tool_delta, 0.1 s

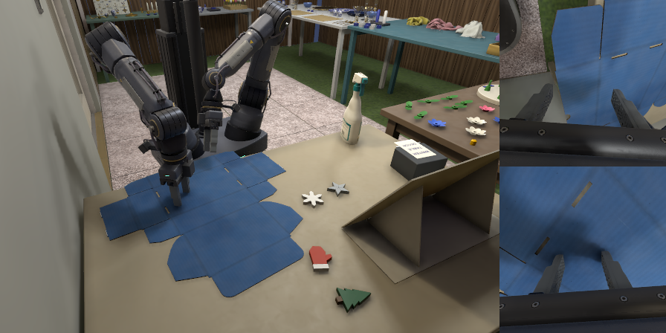R -204 542 675, 0 100 0, 22 0 97, 50. L -145 513 885, -8 87 -49, 38 -43 -82, 80. Base. Camera 1186, -1 55 83, 100 2 0

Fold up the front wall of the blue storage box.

R492511508500500507500 L500500501500500500500 B500500500
